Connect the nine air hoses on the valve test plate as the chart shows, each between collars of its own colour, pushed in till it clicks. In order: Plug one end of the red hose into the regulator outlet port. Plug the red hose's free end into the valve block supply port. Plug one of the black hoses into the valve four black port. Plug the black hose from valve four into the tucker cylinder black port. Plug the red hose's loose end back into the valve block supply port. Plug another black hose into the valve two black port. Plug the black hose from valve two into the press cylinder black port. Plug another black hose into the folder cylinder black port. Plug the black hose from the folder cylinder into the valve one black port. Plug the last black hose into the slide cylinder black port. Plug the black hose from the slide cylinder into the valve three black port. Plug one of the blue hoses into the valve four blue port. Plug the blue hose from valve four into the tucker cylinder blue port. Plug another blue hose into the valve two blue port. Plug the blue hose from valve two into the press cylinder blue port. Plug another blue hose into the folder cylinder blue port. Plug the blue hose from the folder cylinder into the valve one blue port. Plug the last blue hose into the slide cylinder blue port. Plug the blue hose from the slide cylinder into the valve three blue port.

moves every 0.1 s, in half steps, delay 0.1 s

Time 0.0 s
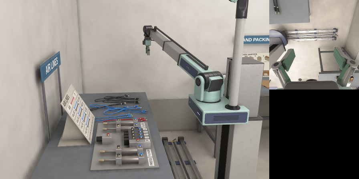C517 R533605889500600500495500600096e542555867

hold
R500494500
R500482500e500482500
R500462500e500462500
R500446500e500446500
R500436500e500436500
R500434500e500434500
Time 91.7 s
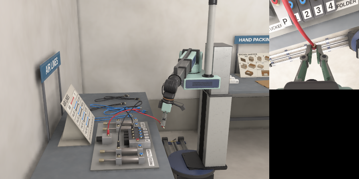C517 R539661618474596506522500598011e562605638

R455496411510508545500
R448500415510508545500
R438502425513508545500
R415506453513506542500
R395510480512504539500
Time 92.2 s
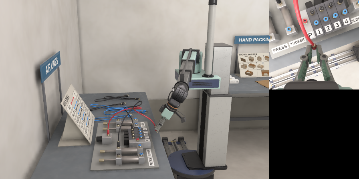C517 R527661601445582516528500596011e565613616

R393518506509502531500
R408526515505500521500
R430532516503500514500
R448530514
R469522509502500504500
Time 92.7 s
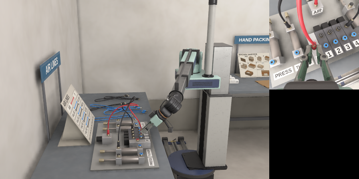C517 R510666602433572520529500596011e554623615

hold
hold
hold
hold
R499504499500500503500
R499510499502500504500
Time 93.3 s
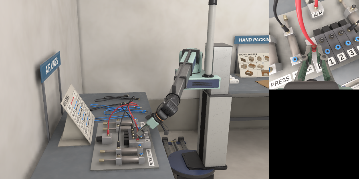C517 R507668603432570521529500596011e553624615

R501514499
R501514499
R500514500
R500514500
hold
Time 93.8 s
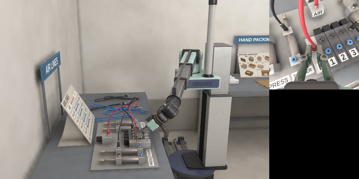C517 R507671603431569521529500596011e554627615

hold
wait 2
R500512500
R500520500
R500526500
R500526500
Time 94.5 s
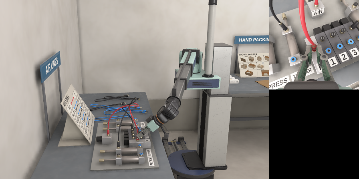C517 R507672603431569521529500596011e554629615

R500526500
R499526499
R499522499
R500516500
R500506500
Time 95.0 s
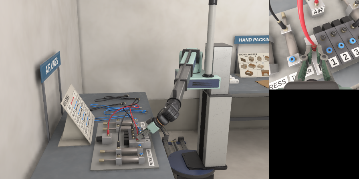C517 R507674603430568521529500596011e554631614

R500494500
R500492500
hold
R500492500
hold
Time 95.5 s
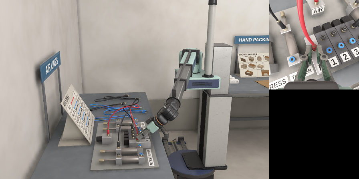C517 R507673603432570521529500596011e554630615

hold
R500496500
R500500500500498503514
hold
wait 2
R503502500
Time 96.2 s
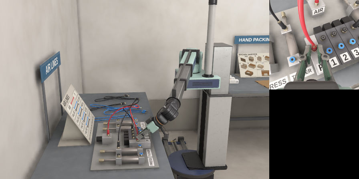C517 R507673603431569521528500596025e554630615

hold
R504498501
R520482499
R540464504500500497500
R563448526498500493500
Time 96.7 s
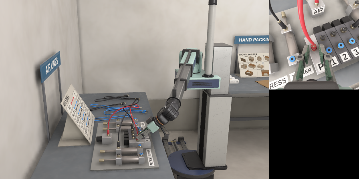C517 R508672603431569521528500596026e556628615

R574444556497498489500
R571450588495498485500
R560460609495496482500
R543472623494496480500
R529480629494496478500
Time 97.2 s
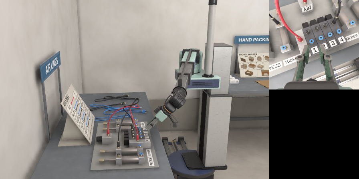C517 R522662618437576517527500596026e565615635

R518488632494496478500
R508494634495496476500
R503496634495496476500
R496498636495496476500
R491502635494496478500
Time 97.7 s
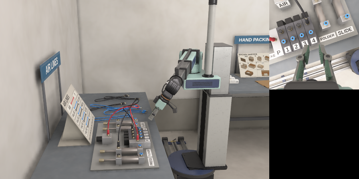C517 R525659647451586512524500597025e561608666

R486504635494496478500
R481506634495496476500
R478506634495496476500
R478508634495496476500
R477508632497498477500
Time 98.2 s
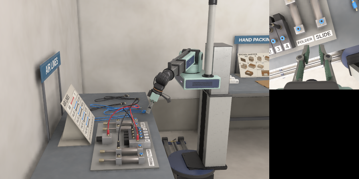C517 R521660678468594506520500598026e552605697

R476508634497498477500
R474510632497496477500
R474510632497496477500
R474510632497496477500
R473510631497496477500
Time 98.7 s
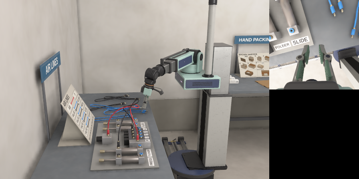C517 R516662704482598503518500598026e541605724

R473510631497496477500
R473510631497496477500
R474510632498496476500
R474512632498496476500
R474512632498496476500
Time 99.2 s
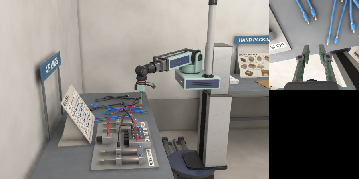C517 R510665732500600500515500599026e529606749

R473512631497498477500
R473512631498498479500
R473512631499496477500
R474512632499496477500
R473512634498496476500
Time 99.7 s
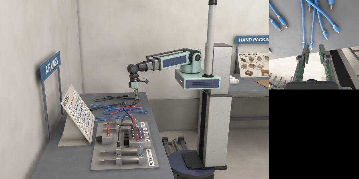C517 R503667763518598497512501599026e516609773

R473514634498496476500
R473514631499496475500
R473516631501496476500
R474516632501496476500
R474518632501494476500
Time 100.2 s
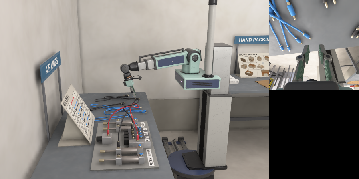C517 R498670789534594496510501600026e502614797

R477518632501494473500
R477522629501496473500
R481524622501496473500
R486528611499496475500
R497532582501496479500
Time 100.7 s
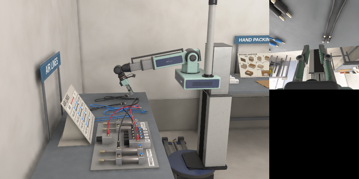C517 R493675819553585496506501600026e488622819

R504532554501498482500
R506524528
hold
hold
hold
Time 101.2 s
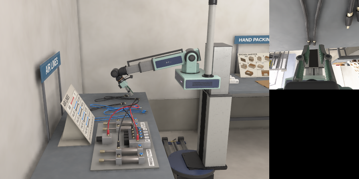C517 R494680826560580497506500600026e484628825

hold
hold
R523504499489500500484
R547510500479502502500
R566514499470502502500
R572516499470504502500
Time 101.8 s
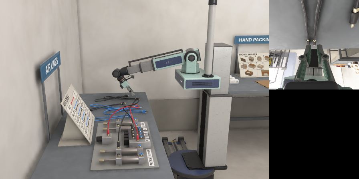C517 R500681826559580489506510599009e490629828

R571516498469502504500
R566514499472502504500
R547516500479502502500
R524518501
R506522500
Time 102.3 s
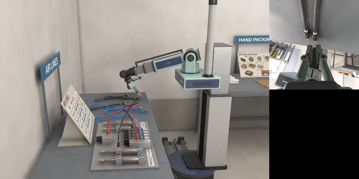C517 R512685826558577473508527596009e503633835

R500522500
R500518500
hold
R500502506
R502500510
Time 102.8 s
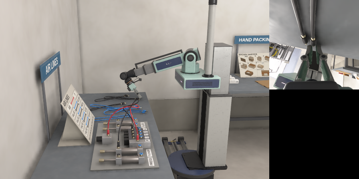C517 R512688826558577473508528596009e502636836

R502500516
R502500516
R500500511
R497498506503500500516
R490492499516500498500
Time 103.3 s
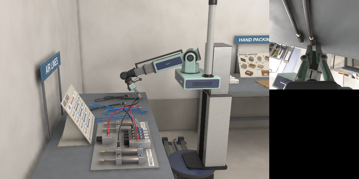C517 R512687828558577474508527596009e503636838

R480484495530500498500
R473478491541500497500
R471478490544500497500
R479484494532500498500
hold
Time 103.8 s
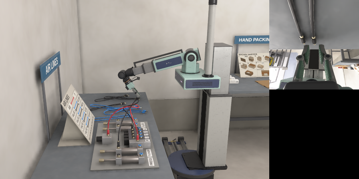C517 R507684827559580495508501600025e498631827

hold
hold
hold
R493500502500496494492
R487500505498492490500
R486504503
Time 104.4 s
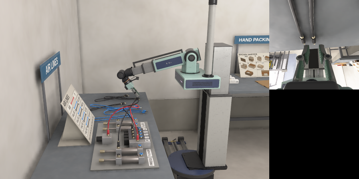C517 R506683827561579496506500600025e495632826

R493508502
R499516501
R500522500
R499522501
R499516499
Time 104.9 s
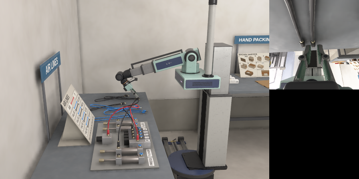C517 R505687828563578497504500600017e493635826

hold
R500504500
hold
R500500500501500499483
R500500500
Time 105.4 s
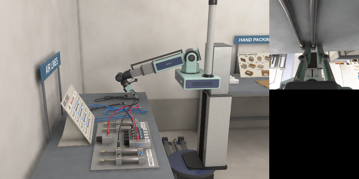C517 R505688828563578497504500600017e493636826

hold
hold
hold
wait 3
R500474500499500504500
R497446500499498510500
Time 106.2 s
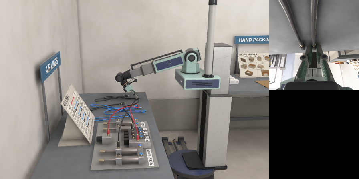C517 R505687828563578497504500600012e493635826

R492412500501498520500
R486392500502498530500
R476384499501498537500
R467384500501498540500
R458384501501498537500
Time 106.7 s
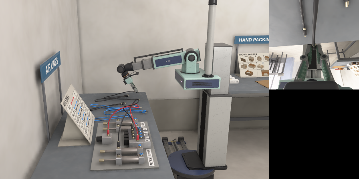C517 R502668827548588498503500600012e500611825

R449384502501498534500
R445382500501496528500
R439384500501496525500
R435384499501496525500
R432386499501498525500
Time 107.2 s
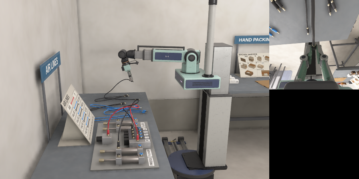C517 R490640828525597500501500600012e500587824

R432386499501498528500
R429386499501496528500
R428386501501496528500
R428386501499496527500
R431386501499496527500
